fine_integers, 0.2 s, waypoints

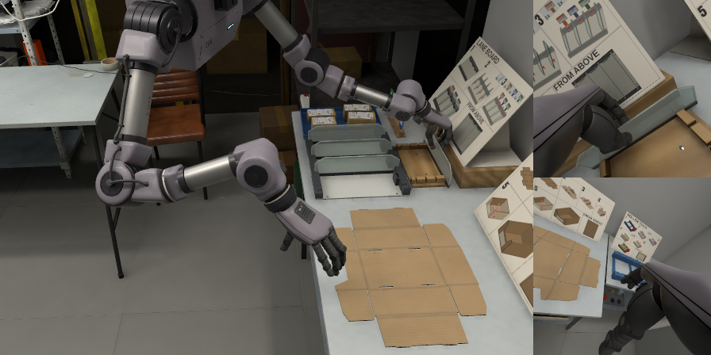R 468 -407 270, 0 0 -100, 100 0 0, 96, tips 15 -12 123, 26 105 124, 5 106 125, -16 106 122, -40 102 103. L 645 410 77, 7 3 -100, -91 -41 -8, 13, tips 15 -33 124, 22 -61 126, 5 -61 125, -12 -61 122, -31 -62 109. Base. Camera 685 -1134 1016, -32 74 -59, 93 38 -2
46768,-40669,27004,22208,22218,-8,9600,1502,-1203,12307,2592,10542,12444,500,10633,12532,-1610,10618,12174,-3972,10202,10319,64485,41040,7744,-25830,16673,-669,1331,1476,-3258,12443,2165,-6075,12568,500,-6102,12541,-1205,-6149,12191,-3112,-6161,10927,0,0,0

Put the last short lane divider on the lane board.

46758,-40642,26974,22209,22218,-5,9600,1499,-1201,12307,2591,10539,12445,500,10631,12533,-1610,10615,12175,-3972,10200,10320,64281,40934,6204,-25766,16789,-626,1465,1570,-3227,12351,2174,-6068,12569,500,-6144,12461,-1224,-6151,12188,-3127,-6159,10930,-28,45,5
